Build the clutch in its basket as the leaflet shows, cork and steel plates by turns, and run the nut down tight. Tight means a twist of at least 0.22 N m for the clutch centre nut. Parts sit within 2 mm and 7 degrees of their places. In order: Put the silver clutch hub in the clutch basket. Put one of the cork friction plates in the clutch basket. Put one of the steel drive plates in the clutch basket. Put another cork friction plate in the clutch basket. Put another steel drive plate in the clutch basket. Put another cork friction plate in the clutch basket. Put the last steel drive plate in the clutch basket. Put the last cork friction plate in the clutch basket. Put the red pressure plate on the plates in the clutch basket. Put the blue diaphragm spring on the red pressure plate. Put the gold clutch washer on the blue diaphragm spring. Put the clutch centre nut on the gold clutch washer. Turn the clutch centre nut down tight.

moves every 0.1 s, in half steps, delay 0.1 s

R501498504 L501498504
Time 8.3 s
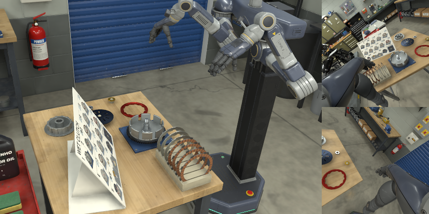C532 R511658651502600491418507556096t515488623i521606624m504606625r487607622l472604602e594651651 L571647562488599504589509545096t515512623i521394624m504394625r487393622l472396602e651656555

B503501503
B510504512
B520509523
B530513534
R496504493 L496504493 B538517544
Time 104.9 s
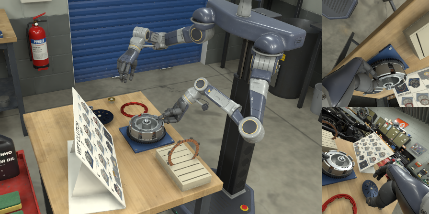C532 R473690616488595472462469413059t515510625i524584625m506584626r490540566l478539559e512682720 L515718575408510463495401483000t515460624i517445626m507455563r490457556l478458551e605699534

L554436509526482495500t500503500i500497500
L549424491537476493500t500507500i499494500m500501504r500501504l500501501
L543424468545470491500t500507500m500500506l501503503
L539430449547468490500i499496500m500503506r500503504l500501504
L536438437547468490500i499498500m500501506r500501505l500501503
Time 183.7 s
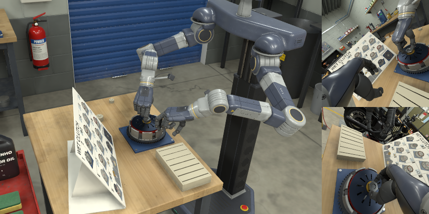C532 R498712567500600500485500401013t515528624i515567625m506545563r490543556l478542551e495680668 L518694521470595506593531482045t515483624i524423626m506423625r490460566l478461559e631676519

R501500504500550500500e499498490
R500500502500566500500
R500498502500570500500
R500498502500562502500t504520494i503481494
R499500502500552502500
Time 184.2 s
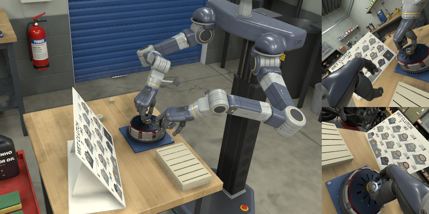C532 R498712567500600500439500421013t513528624i515567625m506545563r490543556l478542551e496681664 L519694521470595506593531482045t515483624i524423626m506423625r490460566l478461559e631676519

R499500502500548500500e507494461
R499498504500548500500t508520494i501482494
R499498504500548500500t510520494
R499500504500546500500
R499498504500532500500t512521494
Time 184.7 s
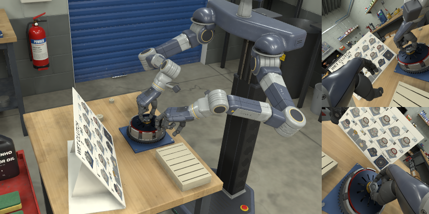C532 R498712567500600500411500454013t510527624i516566625m506545563r490543556l478542551e498681654 L518694521470595506593531482045t515483624i524423626m506423625r490460566l478461559e631676519

hold
Rt514522493
hold
Rt512519495i501485496
Rt505508499i500494499
Rt499500500i500501500
Rt499498500i500502500
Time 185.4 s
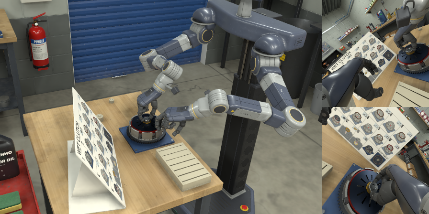C532 R498712567500600500407500463014t510527624i516567625m506545563r490543556l478542551e499681650 L518694521470595506593531482045t515483624i524423626m506423625r490460566l478461559e631676519

R503500503500502500500t500497500i500503500
Rt500496500i500503500
Rt503491500i500509500m500499504r500498504l500498502
Rt504493500m500499506r500499504l501498503
Rt504495500i499505500m500500506r500498507l501498505
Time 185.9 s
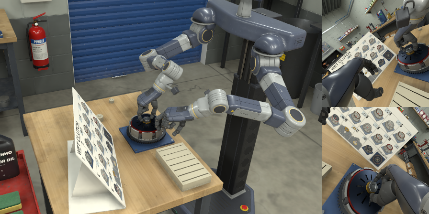C532 R498712567500600500407500464022t510521624i516572625m506544563r490543556l478541551e500681650 L518694521470595506593531482045t515483624i524423626m506423625r490460566l478461559e631677519

Rt503499500m500500506l500500504
Rm500500506r500500504l500500503
R500490502r500500502
R500480502r500500502l500500502
R501464504e492476494
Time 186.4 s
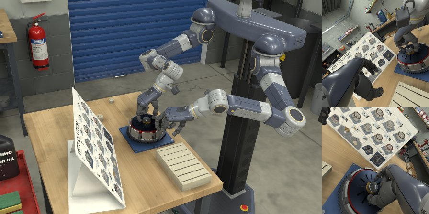C532 R498711567500600500407500464029t514516624i515577625m506544573r490541564l478540557e500680650 L518694521470595506593531482045t515483624i524423626m506423625r490460566l478461559e631677519

R500448506t500499500i500501500r500500502
R492444525497492503500r500499501l501500501
R484450550494480508500t500498500i500502500
R473462579491470513500t500497500i500502500
R467470604487462516500i500502500e483520643
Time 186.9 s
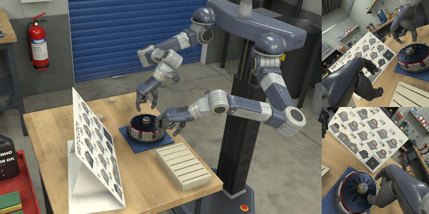C532 R496699572497600498410497457030t514516624i515578625m506544574r490540566l479540559e496676655 L519694521470595506593531482045t515483624i524423626m506423625r490460566l478461559e631676519

R463476613487458516500t500497500i500503500e500526669
R463476613487456516500e526530675
R464478608487458516500t500497500i500504500e551534669
R464480602487462516500t501498500i500502500e572532651
R473482579488470511500t501497500i500502500e567524609
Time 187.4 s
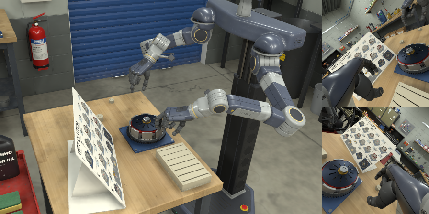C532 R486692600486597482434478428036t514512624i515582625m506544574r490540566l479540559e499683698 L518694521470595506593531482045t515483624i524423626m506423625r490460566l478461559e631677519

R482488552492480508500e547514564
R490494527t500499500
hold
hold
R500500502500500500500
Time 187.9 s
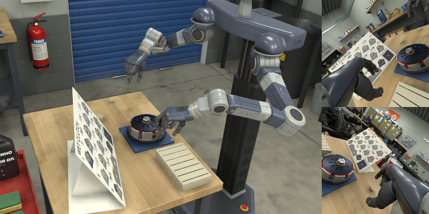C532 R481690612483595474448469421039t515509624i515584625m506544574r490540566l479540559e510687715 L518694521470595506593531482045t515483624i524423626m506423625r490460566l478461559e631677519

hold
hold
hold
hold
R502500500
hold
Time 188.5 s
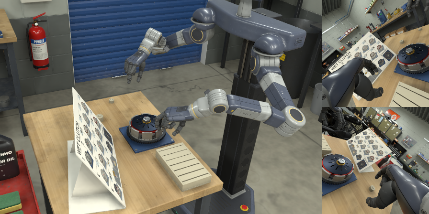C532 R481690612483595474448469421039t515509624i515584625m506544574r490540566l479540559e511687715 L518694521470595506593531482045t515483624i524423626m506423625r490460566l478461559e631677519

R502500501
hold
hold
hold
hold
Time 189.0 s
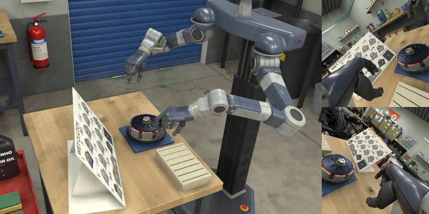C532 R481690612483595474448469421039t515509624i515584625m506544574r490540566l479540559e511687715 L518694521470595506593531482045t515483624i524423626m506423625r490460566l478461559e631677519

hold
hold
hold
hold
hold
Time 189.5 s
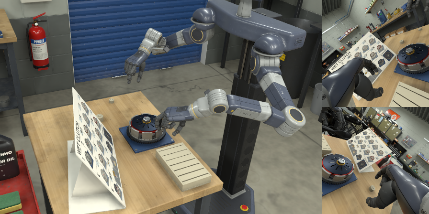C532 R481690612483595474448469421039t515509624i515584625m506544574r490540566l479540559e511687715 L518694521470595506593531482045t515483624i524423626m506423625r490460566l478461559e631677519

done
